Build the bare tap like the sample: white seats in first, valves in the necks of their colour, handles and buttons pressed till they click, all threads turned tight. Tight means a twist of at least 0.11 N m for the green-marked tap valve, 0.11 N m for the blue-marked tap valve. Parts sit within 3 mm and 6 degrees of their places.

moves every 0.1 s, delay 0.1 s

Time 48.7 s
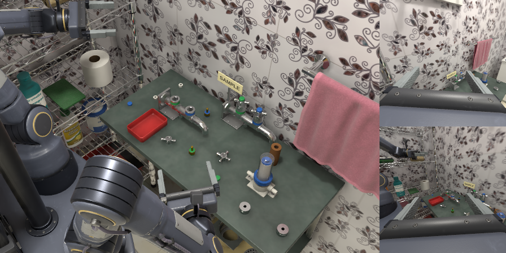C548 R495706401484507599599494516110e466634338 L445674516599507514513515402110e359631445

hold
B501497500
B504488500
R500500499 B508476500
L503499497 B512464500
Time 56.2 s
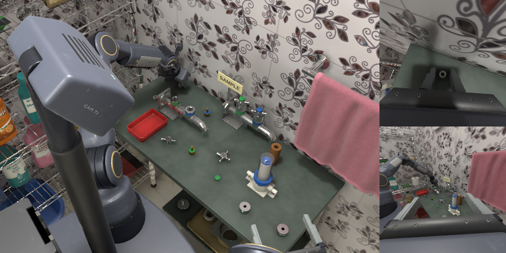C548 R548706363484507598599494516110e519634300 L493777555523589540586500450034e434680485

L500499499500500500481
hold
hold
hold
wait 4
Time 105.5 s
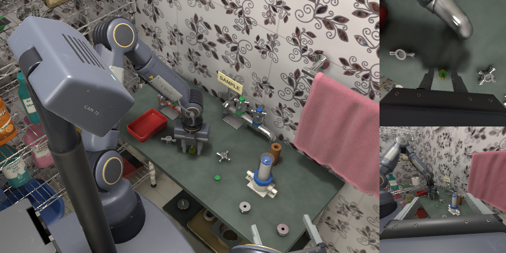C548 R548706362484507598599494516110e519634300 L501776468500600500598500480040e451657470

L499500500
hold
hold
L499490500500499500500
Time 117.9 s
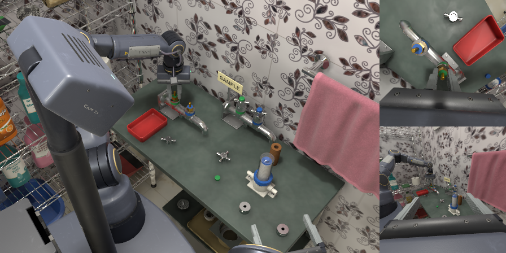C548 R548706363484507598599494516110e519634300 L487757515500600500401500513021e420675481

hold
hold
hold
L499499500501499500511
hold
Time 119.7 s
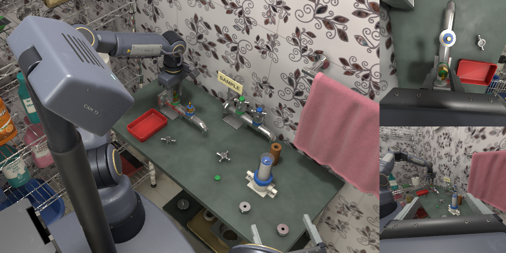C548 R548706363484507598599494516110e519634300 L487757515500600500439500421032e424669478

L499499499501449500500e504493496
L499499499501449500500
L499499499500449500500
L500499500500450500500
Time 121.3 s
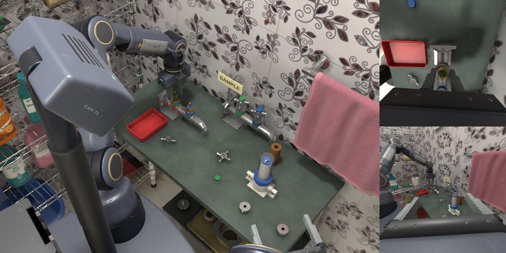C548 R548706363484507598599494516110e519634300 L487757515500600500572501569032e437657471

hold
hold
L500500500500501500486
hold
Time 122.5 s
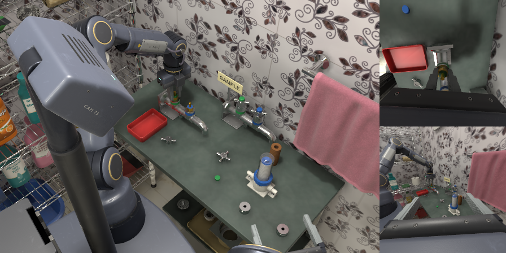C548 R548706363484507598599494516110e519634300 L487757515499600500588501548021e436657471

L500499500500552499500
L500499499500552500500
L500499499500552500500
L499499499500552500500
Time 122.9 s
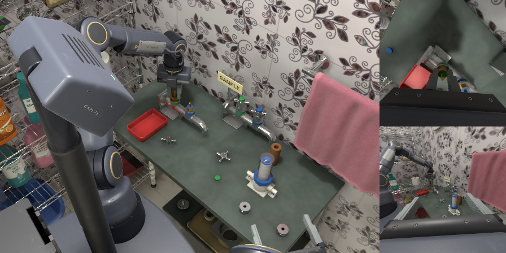C548 R548706363484507598599494516110e519634300 L487757515499600500596501473021e433660473

L499499500500552500500
L499499500500552500500
L499499500500552499500
L499499500500551500500
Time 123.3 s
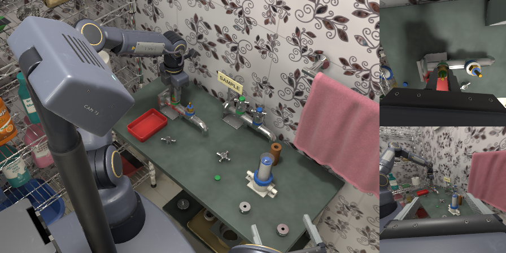C548 R548706363484507598599494516110e519634300 L487757515500600500549500413021e429663475

L499499500500552500500
L499499500500552500500
L499499500500551500500
L499499500500552500500e490512505
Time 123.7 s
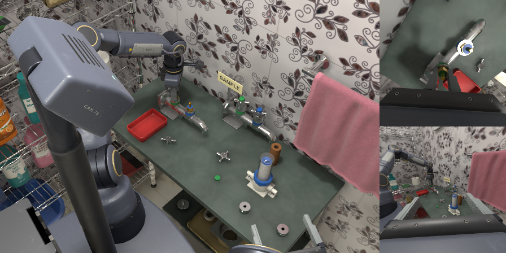C548 R548706363484507598599494516110e519634300 L487757515500600500474500403021e426667477

L499499500500552500500
L499499500500552500500
L499499500500553500500
L499499500500551499500
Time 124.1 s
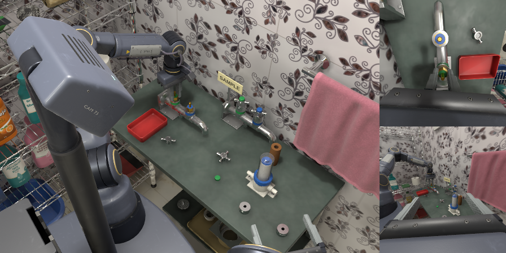C548 R548706363484507598599494516110e519634300 L487757515500600500414500449021e422672479

L499499501500552500500
L499499501501551500500
L500498501501541500500
L500498501500519500500
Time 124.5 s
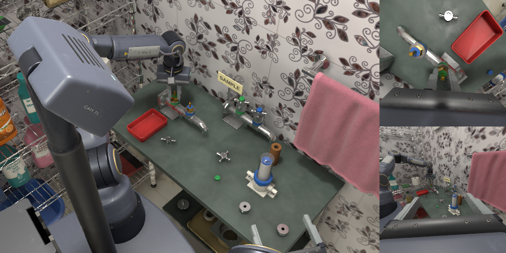C548 R548706363484507598599494516110e519634300 L487757515500600500403500522021e420676481

hold
hold
L500498501501500500511
hold
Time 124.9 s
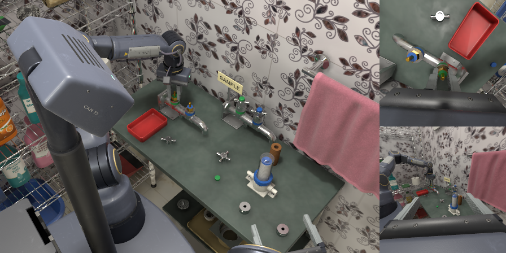C548 R548706363484507598599494516110e519634300 L487757515500600499405500532021e420677481

hold
L500498501501499499500
hold
hold
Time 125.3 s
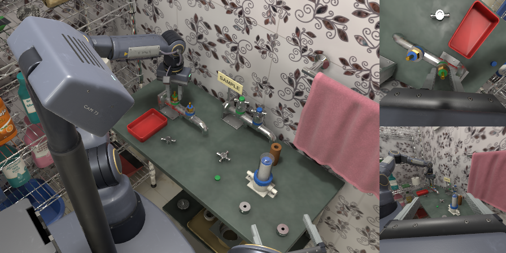C548 R548706363484507598599494516110e519634300 L487757515501600500405501532032e419677481

L499500498500496500500
L499500498500477500500
L500499499500457500500
L500499499500448500500
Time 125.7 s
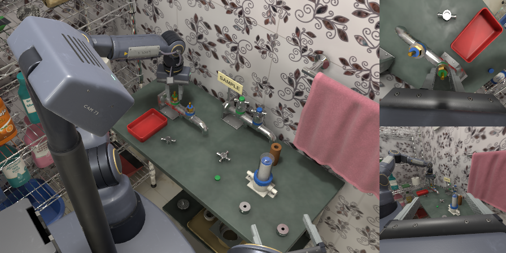C548 R548706363484507598599494516110e519634300 L487757515500600500400500500032e420675480

L500499499500447500500
L499499499500447500500
L499499499500446500500
L500499499500446500500
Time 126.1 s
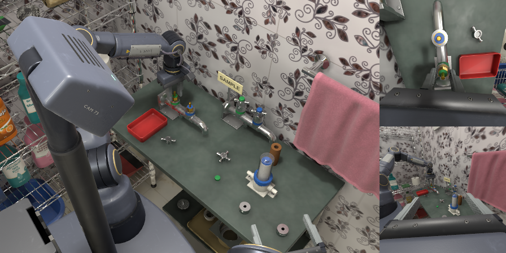C548 R548706363484507598599494516110e519634300 L487757515500600500431500428032e423670478

L500499499500447500500
L500499500500447500500e505493497
L499499499500445500500
L499499499500446500500
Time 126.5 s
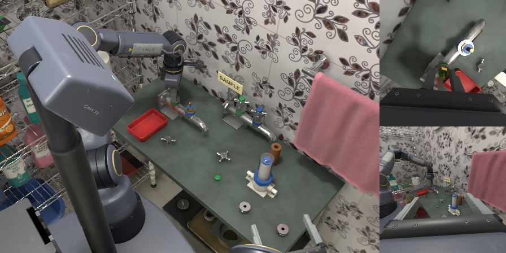C548 R548706363484507598599494516110e519634300 L487757515500600500494500400032e425667477

L500499499500447500500
L500499500500447500500
L499499500500447500500
L499499499500446500500
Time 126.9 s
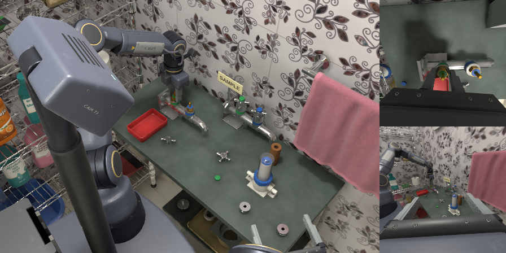C548 R548706363484507598599494516110e519634300 L487757515500600500568500427032e429664475

L500499499501446500500
L500499499500447500500
L499499499500447500500
L499499499500446500500
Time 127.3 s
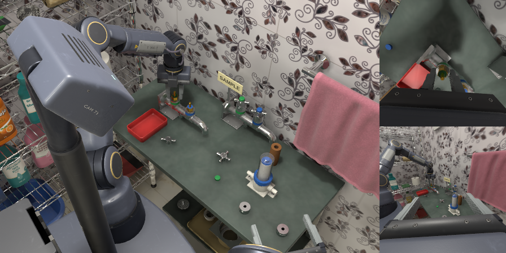C548 R548706363484507598599494516110e519634300 L487757515500600500600500499032e433660473

L499499499500447500500
L500499499500448500500
L500499499500447500500
L499499499500446500500
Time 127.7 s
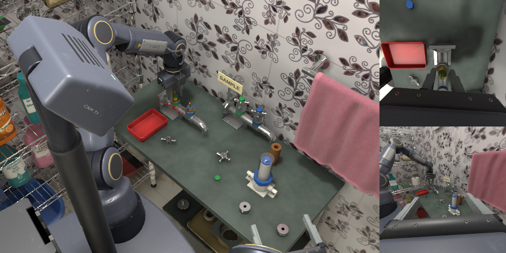C548 R548706363484507598599494516110e519634300 L487757515500600500563500578032e438656470

L499499500500447500500
L500499500500446500500
L500499499500450500500
L499499499500469500500
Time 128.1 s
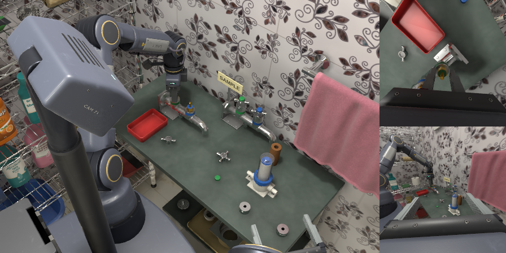C548 R548706363484507598599494516110e519634300 L487757515500600500498500600032e441655469

hold
hold
L500500499500500500500
hold
hold
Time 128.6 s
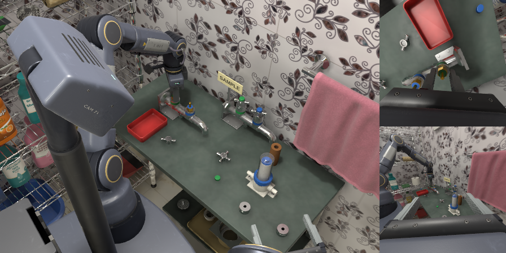C548 R548706363484507598599494516110e519634300 L487757515500600500480500598032e442654468

L499499499500500500486
hold
hold
hold
L499499500500504500500
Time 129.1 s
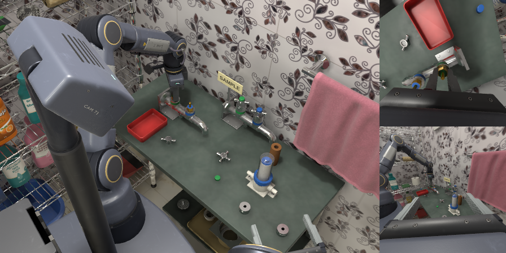C548 R548706363484507598599494516110e519634300 L487757515500600500479500598021e442654468

L499499500500522500500
L499499500500542500500
L499499500500551500500
L499499500500552500500
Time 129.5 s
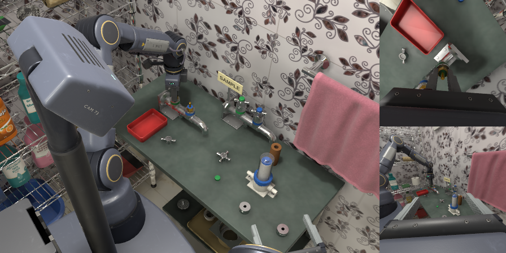C548 R548706362484507598599494516110e519634300 L487757515500600500522500598021e441655469

L499499500500553500500
L499499500500553500500
L499499500500553500500
L499499500500552500500
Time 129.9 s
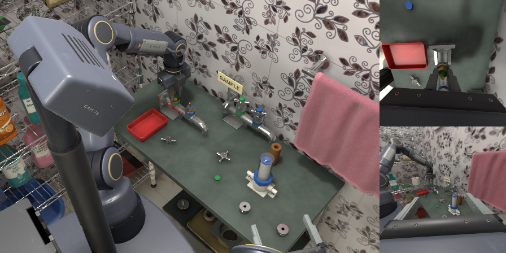C548 R548706362484507598599494516110e519634300 L487757515499600500585501553021e437657471

L499499500500553500500e488509506
L500499500500553500500
L500499500500552499500
L500499500500552499500
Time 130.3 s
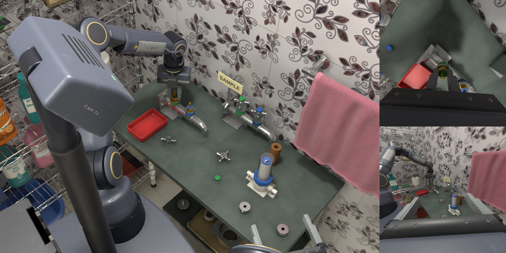C548 R548706363484507598599494516110e519634300 L487757515499600500597501477021e432661473

L500499500500552500500
L500499500500553500500
L500499500500553499500
L500499500500552499500
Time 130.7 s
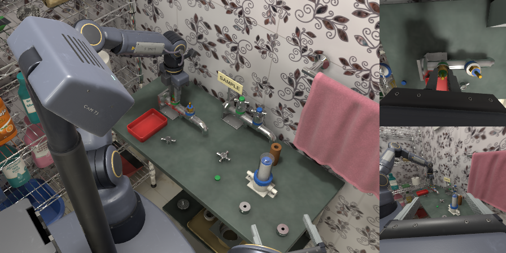C548 R548706363484507598599494516110e519634300 L487757515499600500552500414021e429664475

L500498500501552499500
L500498500501552499500
L500498500500553500500
L500498500500553500500
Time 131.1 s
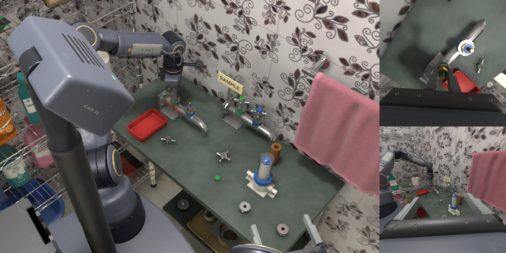C548 R548706363484507598599494516110e519634300 L487757515500600500477500403021e425667477

L500498500500554500500
L500498500500553500500
L500498500500553499500
L500498500500552499500
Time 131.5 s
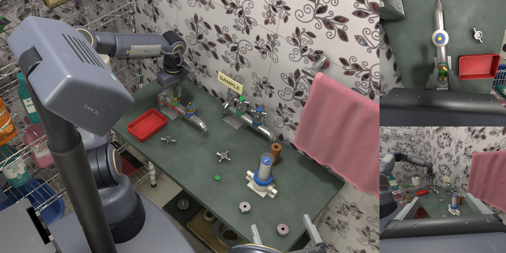C548 R548706363484507598599494516110e519634300 L487757515500600500414500450021e422672479

L500498500501552500500
L500498500501550500500
L500498500500531500500
hold
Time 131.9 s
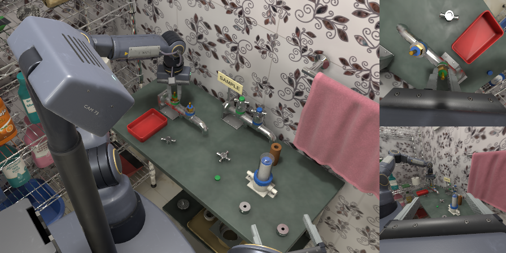C548 R548706363484507598599494516110e519634300 L487757515500600500402500520021e420676481

hold
L500498500501500500500
hold
L499498500500500500511
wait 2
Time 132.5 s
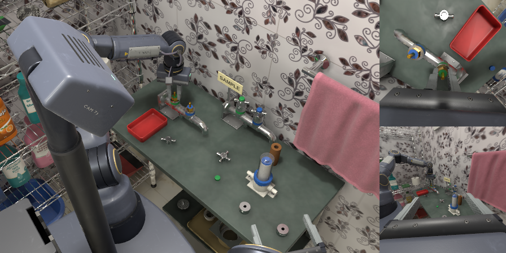C548 R548706363484507598599494516110e519634300 L487757515500600499403500524021e420677481

hold
L500499499
hold
L500499498500496500500
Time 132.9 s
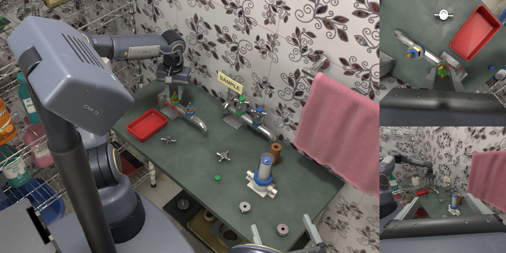C548 R548706363484507598599494516110e519634300 L487757515500600499403500524032e420676481

L500499499500480500500
L500499499501463500500
L500499499501455500500e504494498
L499499498500454500500
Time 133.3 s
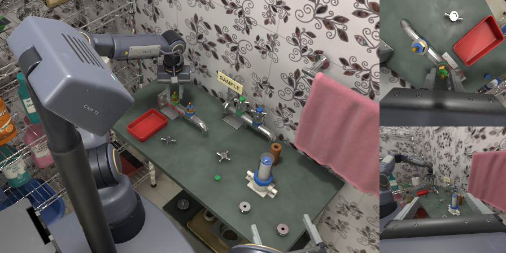C548 R548706363484507598599494516110e519634300 L487757515500600500401500486032e421674480

L499499499500455499500
L500499500500456499500
L500499499500473500500
L499499499500490500500
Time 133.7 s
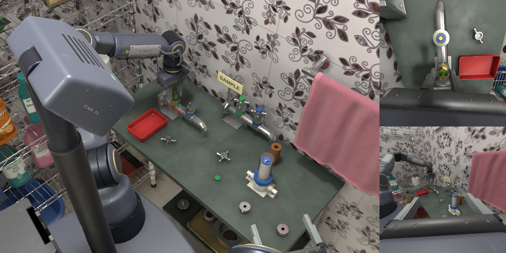C548 R548706363484507598599494516110e519634300 L487757515500600500425500434032e422671479

hold
L499499499500500500500
hold
L500499500500500500486
hold
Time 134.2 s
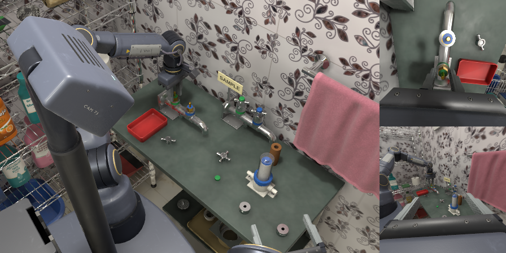C548 R548706363484507598599494516110e519634300 L487757515500600500431500427032e423671479

L499500499
hold
hold
hold
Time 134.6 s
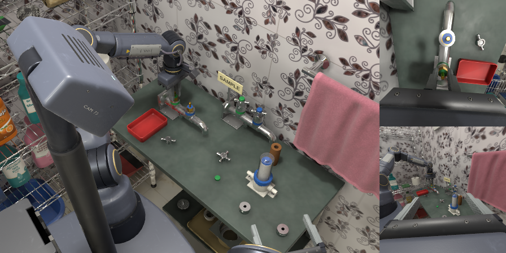C548 R548706363484507598599494516110e519634300 L487757515500600500431500427021e423671479

L500499500501503500500
L500499500501519500500
L500499500500536500500
L500499500500543500500
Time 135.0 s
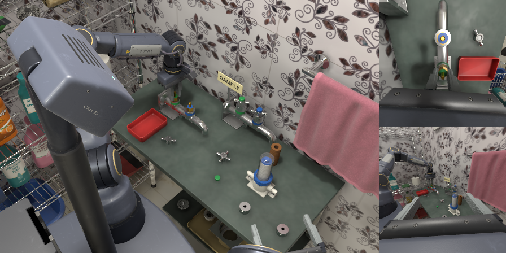C548 R548706363484507598599494516110e519634300 L487757515500600500419500442021e422671479

L500499500500542499500
L500499499500527499500
hold
L500499499
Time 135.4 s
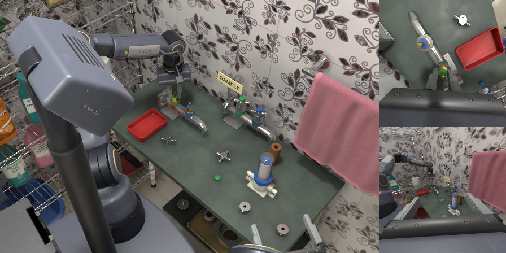C548 R548706363484507598599494516110e519634300 L487757515500600500401500486022e421675480

hold
hold
hold
hold
L500499498
hold
hold
L500499498500501500532
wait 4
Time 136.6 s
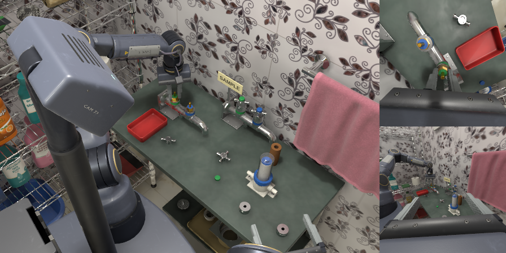C548 R548706363484507598599494516110e519634300 L487757515500600500401500486035e421674480

hold
hold
hold
L499499500500489500500
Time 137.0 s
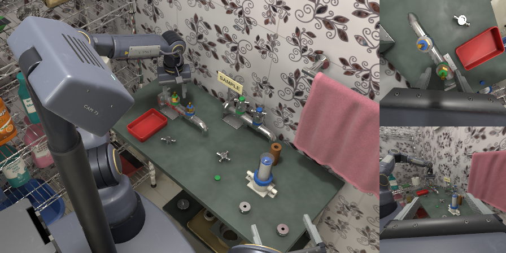C548 R548706363484507598599494516110e519634300 L487757515500600500401500487054e421674480

L500499500500469500500
L500491499501465500500
L501476497501478499500
L505466489502488497500
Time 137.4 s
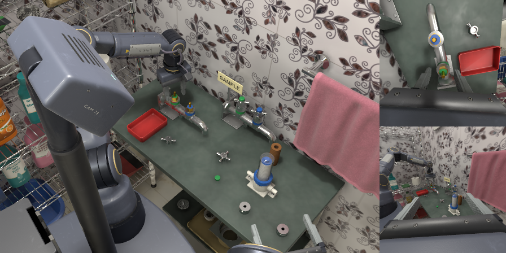C548 R548706363484507598599494516110e519634300 L487754515500600500413501451054e422672479

L511465476503488496500
L517475463503486496500
L521488455502485495500
L523499451501485495500
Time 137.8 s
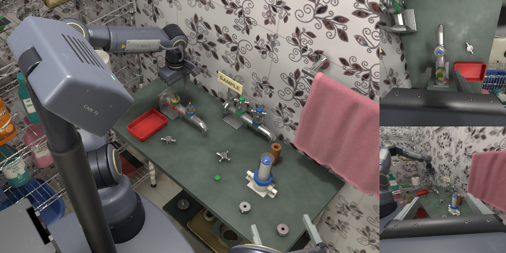C548 R548706363484507598599494516110e519634300 L493742503506600505424508435054e421661471

L523506451500484495500
L522510453500484494500
L522511452499485493500e511494497
L522511452497485492500
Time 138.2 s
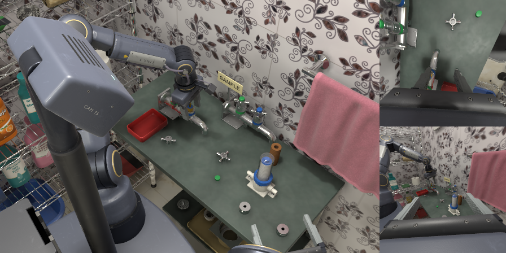C548 R548706363484507598599494516110e519634300 L503745482512599508442514420054e425654466

L523511451496485491500
L523511452496485491500
L523510453495485489500
L522510454495486488500
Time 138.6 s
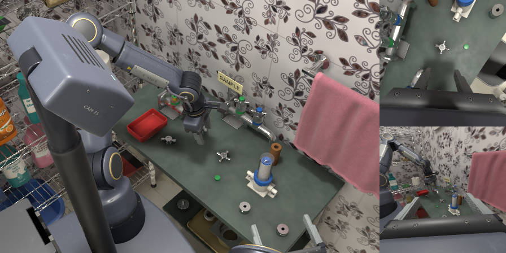C548 R548706363484507598599494516110e519634300 L513750461524597507464515408054e432652466

L522510456495487488500
L521509458495487487500e527499498
L519508462495488487500e527503501
L518508463496488487500e530512509
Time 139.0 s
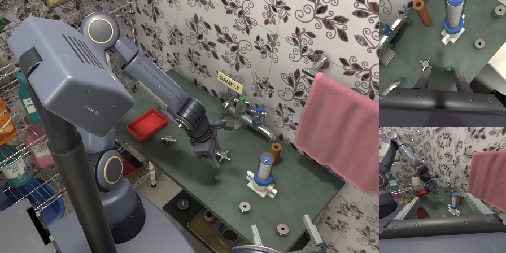C548 R548706362484507598599495516110e519634300 L522755442540592506484513402054e443651465

L518508463496489486500e534524516
L520508463496489485500e541535519
L520508465497489485500
L519509466497488484500
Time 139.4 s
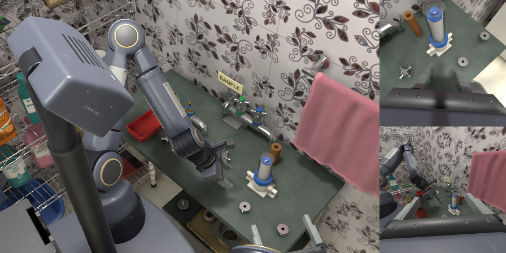C548 R548706362484507598599494516110e519634300 L531759424558581509505508400054e464665472

L518510467497488484500
L515512472498490485500
L510515482499492487500
L505513492499494491500
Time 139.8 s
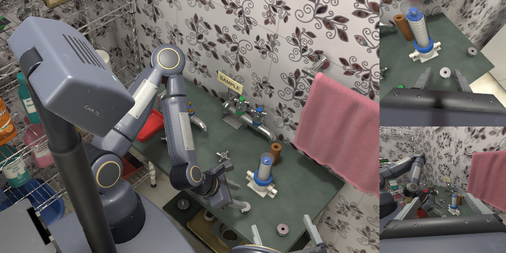C548 R548706362484507598599495516110e519634300 L538764413571569516519502402054e484681471

L501506497
hold
hold
hold
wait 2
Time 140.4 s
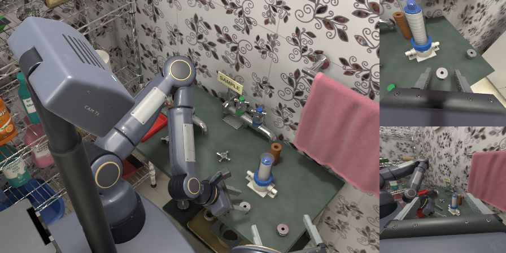C548 R548706362484507598599495516110e519634300 L538767412574565518523500403054e490690469

L498500501
hold
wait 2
L503509501
L508518502
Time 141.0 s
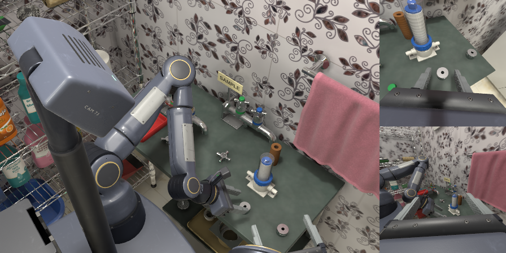C548 R548706362484507598599494516110e519634300 L538767412574565518523500403054e491691469

L509520502
L506516502
L503510501
hold
